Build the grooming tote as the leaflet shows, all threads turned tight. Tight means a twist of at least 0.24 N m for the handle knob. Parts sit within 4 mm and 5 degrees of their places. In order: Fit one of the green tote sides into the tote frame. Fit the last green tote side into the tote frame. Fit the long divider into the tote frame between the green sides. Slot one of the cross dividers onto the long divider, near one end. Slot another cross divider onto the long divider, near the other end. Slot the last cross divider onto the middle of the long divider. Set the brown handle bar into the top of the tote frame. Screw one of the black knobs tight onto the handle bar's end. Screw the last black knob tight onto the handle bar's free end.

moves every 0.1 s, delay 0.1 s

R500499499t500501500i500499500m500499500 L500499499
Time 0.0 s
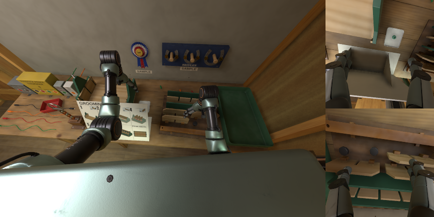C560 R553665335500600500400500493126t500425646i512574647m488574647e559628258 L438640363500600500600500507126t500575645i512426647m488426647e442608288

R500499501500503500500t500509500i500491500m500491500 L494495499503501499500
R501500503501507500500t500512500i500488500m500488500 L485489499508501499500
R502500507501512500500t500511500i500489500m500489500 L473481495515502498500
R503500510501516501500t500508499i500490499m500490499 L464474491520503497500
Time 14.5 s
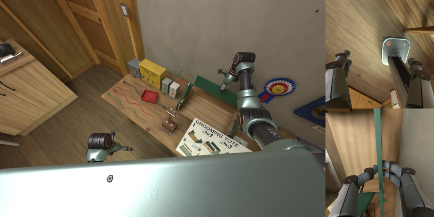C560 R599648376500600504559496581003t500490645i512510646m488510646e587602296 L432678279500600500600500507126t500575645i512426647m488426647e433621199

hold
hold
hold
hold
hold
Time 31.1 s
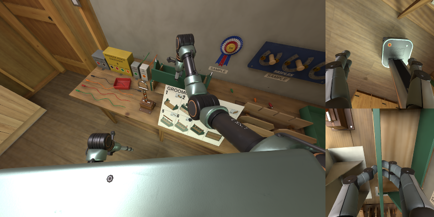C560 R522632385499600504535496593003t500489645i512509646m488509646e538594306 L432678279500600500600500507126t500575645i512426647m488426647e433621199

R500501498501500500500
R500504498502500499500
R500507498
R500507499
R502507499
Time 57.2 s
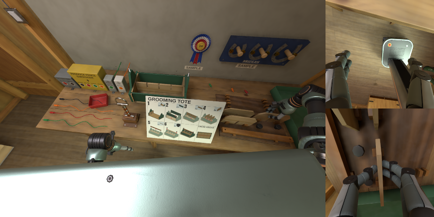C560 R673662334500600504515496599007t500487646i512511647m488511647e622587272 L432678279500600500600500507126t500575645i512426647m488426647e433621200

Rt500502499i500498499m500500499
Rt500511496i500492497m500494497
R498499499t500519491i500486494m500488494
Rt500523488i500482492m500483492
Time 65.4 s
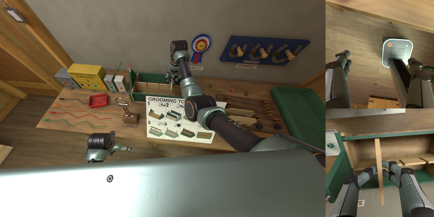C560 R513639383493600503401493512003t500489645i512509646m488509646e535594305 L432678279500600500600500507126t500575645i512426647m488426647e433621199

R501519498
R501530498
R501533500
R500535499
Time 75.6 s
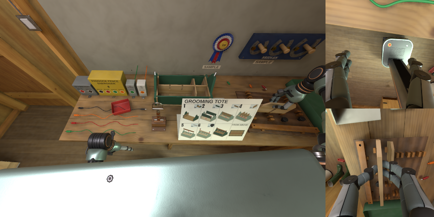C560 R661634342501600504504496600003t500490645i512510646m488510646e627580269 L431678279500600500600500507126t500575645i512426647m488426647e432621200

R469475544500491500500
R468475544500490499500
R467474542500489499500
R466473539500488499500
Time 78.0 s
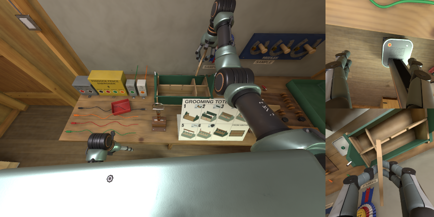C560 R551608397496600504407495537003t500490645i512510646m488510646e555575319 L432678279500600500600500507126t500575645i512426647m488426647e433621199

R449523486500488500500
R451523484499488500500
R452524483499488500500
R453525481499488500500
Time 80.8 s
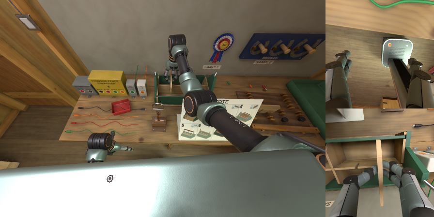C560 R511635383495600498400495502003t500490645i512510646m488510646e534589308 L432678279500600500600500507126t500575645i512426647m488426647e434621199

R500505501
R500506498503500500500
R501507495506500500500
R501506494
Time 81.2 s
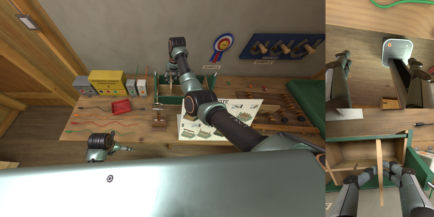C560 R511638383495600501400495501003t500490645i512510646m488510646e533593305 L432678279500600500600500507126t500575645i512426647m488426647e434621199

hold
hold
hold
R500499499
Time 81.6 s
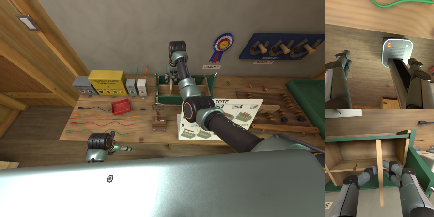C560 R511639382495600503400495501003t500490645i512510646m488510646e533594305 L432678279500600500600500507126t500575645i512426647m488426647e433621199

hold
hold
hold
R501499498
hold
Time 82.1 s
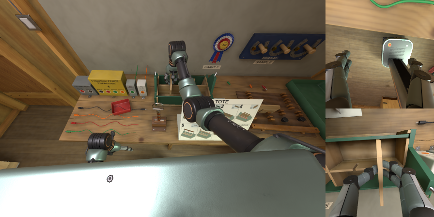C560 R511639382495600503400495501003t500490645i512510646m488510646e533594304 L432678279500600500600500507126t500575645i512426647m488426647e434621199

hold
hold
R500508498
R500519498
R501530498
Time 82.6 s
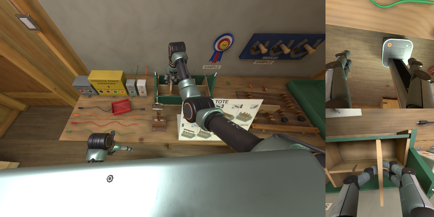C560 R511644382495600503400495501003t500490645i512510646m488510646e533595304 L432678279500600500600500507126t500575645i512426647m488426647e434621199

R501534499
R501534499
R501531498
R501523498
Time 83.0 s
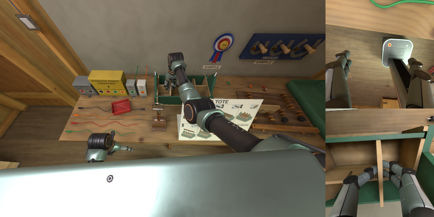C560 R511657382495600502400495501003t500490645i512510646m488510646e535596303 L432678279500600500600500507126t500575645i512426647m488426647e433621199

R500514498
R500506498
hold
R501500498
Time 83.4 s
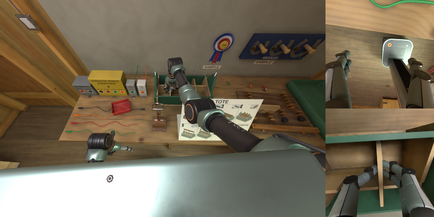C560 R511661382495600503400495501003t500490645i512510646m488510646e535596304 L432678279500600500600500507126t500575645i512426647m488426647e433621199

hold
Rt500516493i500488495m500486493
R500499498t500505498i500496499m500495498
R500498498t500499500i500501500m500501500
R500497498t500498500i500502500m500502500
R500495498t500497500i500503500m500503500
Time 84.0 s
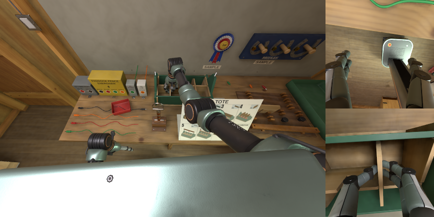C560 R511661382495600503400495501007t500487645i512512646m488512647e535596304 L432678279500600500600500507126t500575645i512426647m488426647e433621199

R501486498t500496500i500504500m500504500
R502477499t500488500i500511500m500512500
R509468498502503499500
R519464496503506498500t500492500
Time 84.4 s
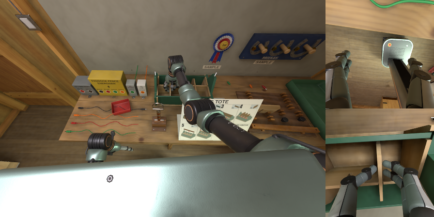C560 R512655382495600503400495502020t500480645i512518646m488518647e535598302 L432678279500600500600500507126t500575645i512426647m488426647e434621199

R534469491505510497500i500504500
R546477488507513497500
R553484484507514498500
R554487484506513500500
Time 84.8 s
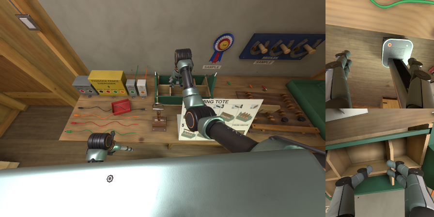C560 R529642378500599513402497519031t500475645i512524646m488524647e540607295 L432678279500600500600500507126t500575645i512426647m488426647e434621199

R555490483504513501500
R553492484503512503500
R553495484501511504500
R554497484500511504500
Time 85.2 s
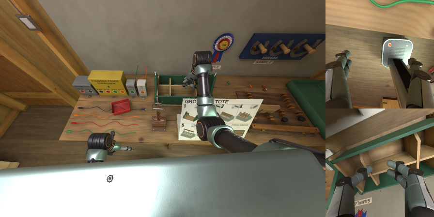C560 R548639373499598518406493533032t500475645i512524646m488524647e557615289 L432678279500600500600500507126t500575645i512426647m488426647e433621199

R555498484499512504500
R554500485498512505500
R555501486497513505500
R556502487496514505500
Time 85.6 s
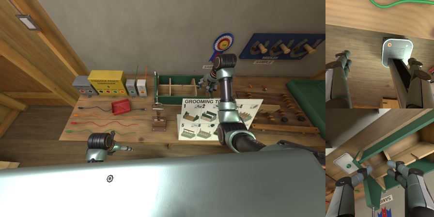C560 R574640366495599516415488551032t500475645i512524646m488524647e581614284 L432678279500600500600500507126t500575645i512426647m488426647e433621199

R554502489495516504500
R554503490494517504500
R554503492494518503500
R554503493494519502500
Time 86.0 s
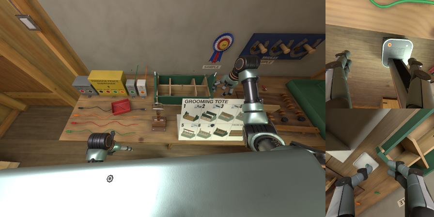C560 R596641363493599509431488571032t500475645i512524646m488524647e599606281 L432678279500600500600500507126t500575645i512426647m488426647e433621199

R554503493493521501500
R554504493493523500500
R554504491494525499500
R553504489495526498500
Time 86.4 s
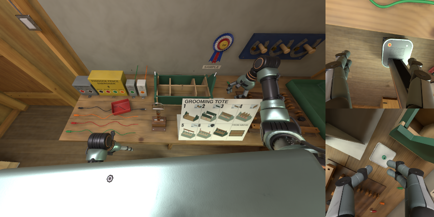C560 R619643360493600502457496590032t500475645i512524646m488524647e608598282 L432678279500600500600500507126t500575645i512426647m488426647e433621199

R553505485497528497500
R551506482498528496500
R546507477500526496500
R539506475502522497500
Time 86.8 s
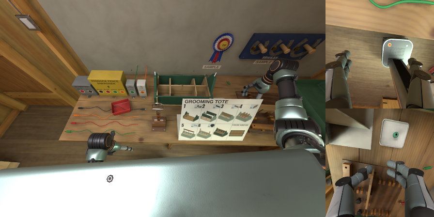C560 R640646354498600500495500600032t500475645i512524646m488524647e615593278 L432678279500600500600500507126t500575645i512426647m488426647e433621199

R528505478503516497500
R518503484502510498500
R507501492501505499500
hold
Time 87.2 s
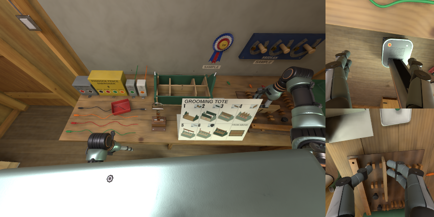C560 R649648348500600503511497599032t500475645i512524646m488524647e621590271 L432678279500600500600500507126t500575645i512426647m488426647e433621200

R498499499
hold
hold
hold
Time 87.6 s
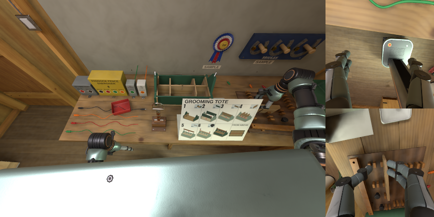C560 R649648347500600503512497599032t500475645i512524646m488524647e621590271 L432678279500600500600500507126t500575645i512426647m488426647e433621200

hold
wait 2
R498499499
hold
R499498499
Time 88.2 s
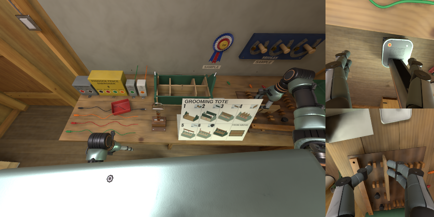C560 R649649347500600503512497599032t500475645i512524646m488524647e621590271 L432678279500600500600500507126t500575645i512426647m488426647e433621200

hold
B499496502
B495484506
B489469512
